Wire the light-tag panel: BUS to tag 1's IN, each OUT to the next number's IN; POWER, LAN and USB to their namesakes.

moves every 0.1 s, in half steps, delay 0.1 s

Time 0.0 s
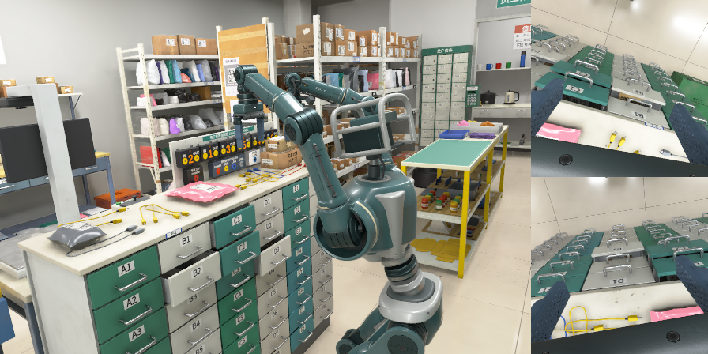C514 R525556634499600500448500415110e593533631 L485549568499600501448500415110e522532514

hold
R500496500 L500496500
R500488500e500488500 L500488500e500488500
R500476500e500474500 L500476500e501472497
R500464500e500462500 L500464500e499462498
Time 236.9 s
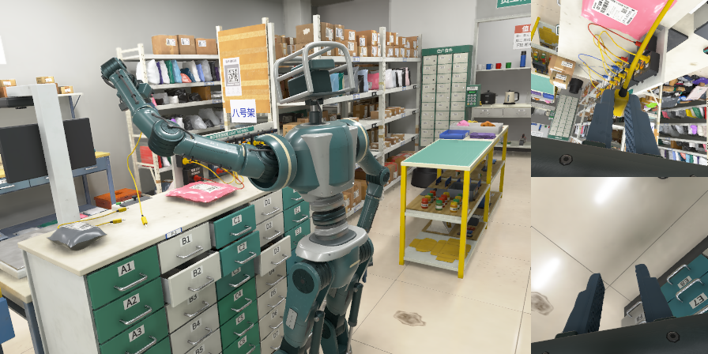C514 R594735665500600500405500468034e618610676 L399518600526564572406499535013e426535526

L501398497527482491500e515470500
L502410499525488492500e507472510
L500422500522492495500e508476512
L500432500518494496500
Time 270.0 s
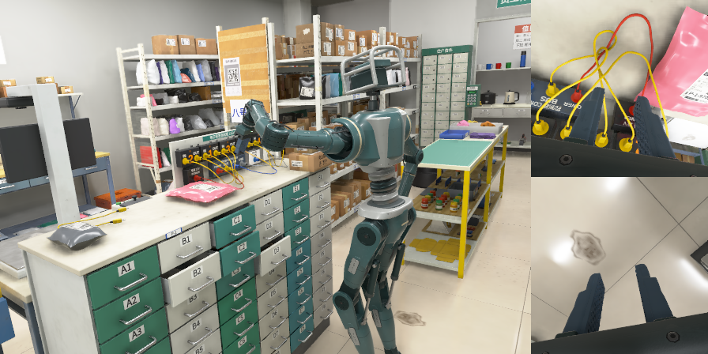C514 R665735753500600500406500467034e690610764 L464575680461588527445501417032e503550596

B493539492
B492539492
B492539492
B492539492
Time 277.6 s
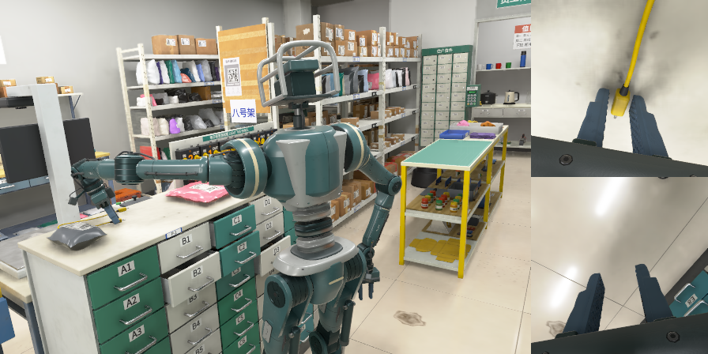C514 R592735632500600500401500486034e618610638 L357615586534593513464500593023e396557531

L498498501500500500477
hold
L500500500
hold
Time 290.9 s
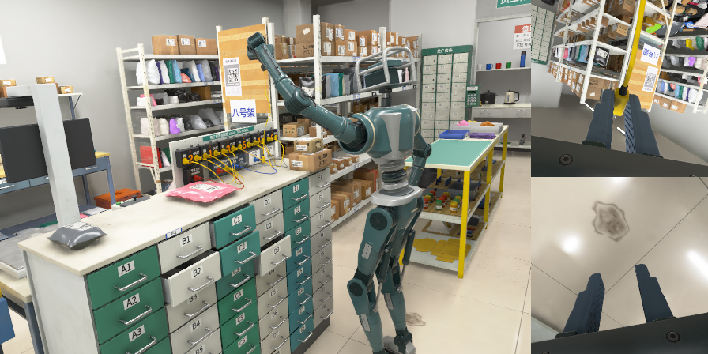C514 R691735789500600500405500468034e716610800 L500478724513531594401500514013e530523650

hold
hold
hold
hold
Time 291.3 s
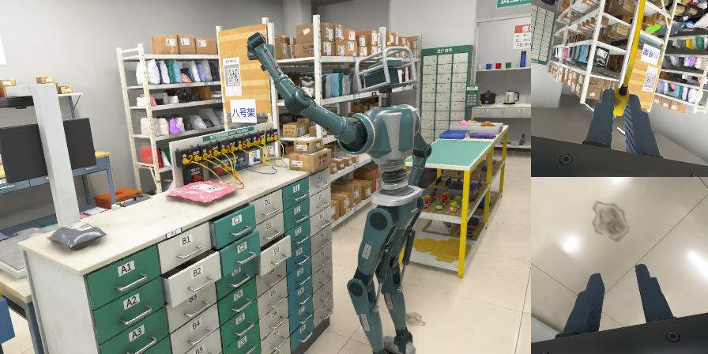C514 R691735789500600500405500468034e716610800 L500478724513531594401500514013e530523650

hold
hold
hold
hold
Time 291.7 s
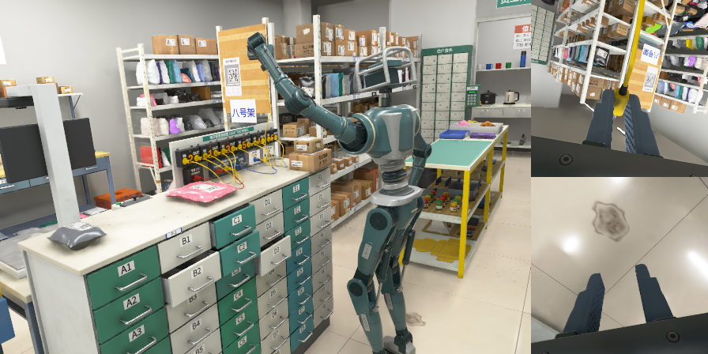C514 R691735789500600500405500468034e716610800 L500478724513531594401500514013e530523650

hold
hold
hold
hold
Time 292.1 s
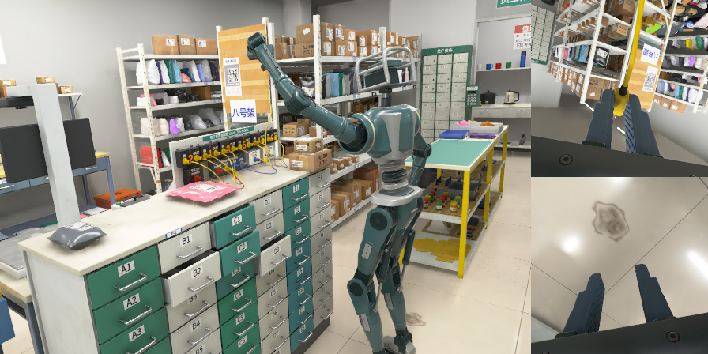C514 R691735789500600500405500468034e716610800 L500478724513531594401500514013e530523650

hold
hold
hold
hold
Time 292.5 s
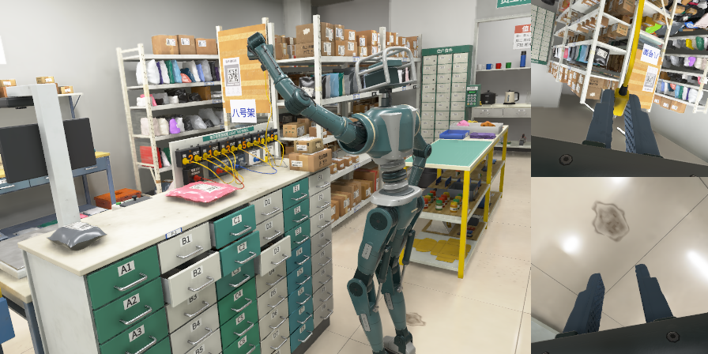C514 R691735789500600500405500468034e716610800 L500478724513531594401500514013e530523650

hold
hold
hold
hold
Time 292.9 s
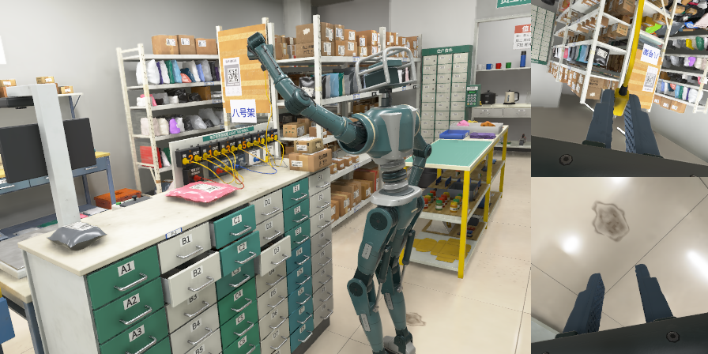C514 R691735789500600500405500468034e716610800 L500478724513531594401500514013e530523650

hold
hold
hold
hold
L501518497492500501500
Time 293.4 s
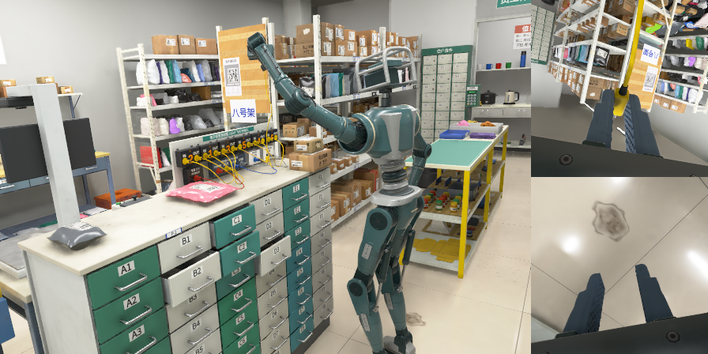C514 R691735789500600500405500468034e716610800 L500478724513531594401500514013e530523650

L503536495486500502500
L504548494482500504500
L504554494478500503500
L504554494480500502500
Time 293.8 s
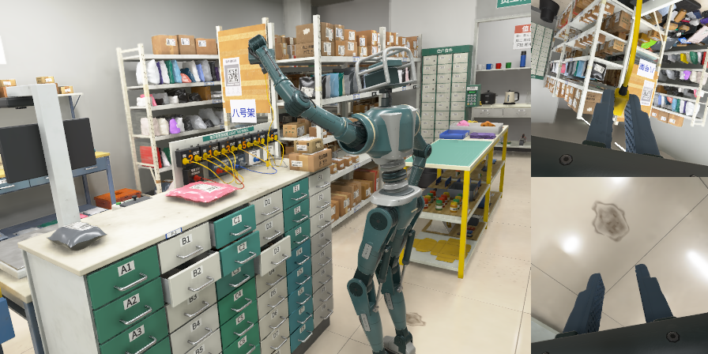C514 R691735789500600500405500468034e716610800 L500486723512541590401499514013e529525648

L504556494484500501500
L503558495486500502500e499520477
L502560499486502502500
L504568524484502501500
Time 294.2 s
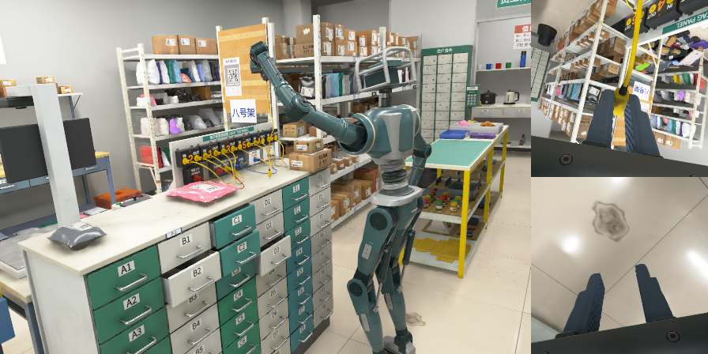C514 R691735789500600500405500468034e716610800 L501499722511552585401500514013e529529644

L504578551482500502500
L505574576484500503500
L508568592486500502500e489492531
L508564598486500502500e491484543
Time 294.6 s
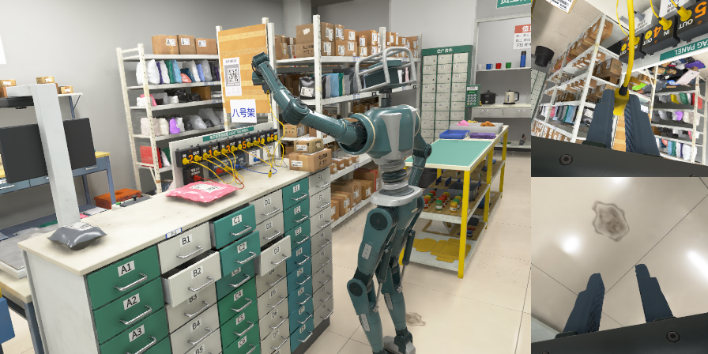C514 R691735789500600500405500468034e716610800 L502515735511563577401500514013e526533646

L508564598486498502500e489484552
L507568594486494502500e490486554
L508570592484486501500e494484554
L509576585479470500500e501478554
